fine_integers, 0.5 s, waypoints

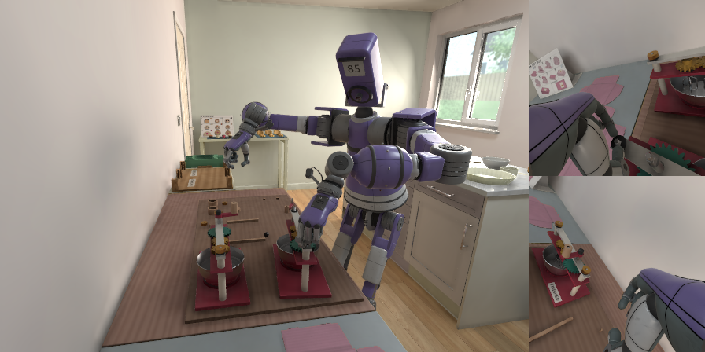R 533 -218 274, 0 0 -100, 100 0 0, 19, tips 17 23 106, 17 70 108, 6 44 74, -10 40 66. L 613 199 163, 2 -7 -100, -97 -24 -1, 7, tips 18 -31 107, 19 -62 108, 6 -44 64, -10 -42 58. Base. Camera 1139 632 542, -63 -73 -28, -75 66 0
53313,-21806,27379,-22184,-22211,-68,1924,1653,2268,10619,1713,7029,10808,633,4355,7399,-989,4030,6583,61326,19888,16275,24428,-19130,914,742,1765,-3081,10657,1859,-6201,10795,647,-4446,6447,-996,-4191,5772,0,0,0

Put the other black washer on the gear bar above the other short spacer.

53339,-21817,27372,-22181,-22209,-64,1960,1648,2263,10618,1711,7034,10804,635,4340,7389,-990,3999,6503,61366,19882,15541,24352,-19039,782,0,1761,-3377,10505,1895,-5850,10637,647,-4448,6439,-992,-4111,5837,9,1,0
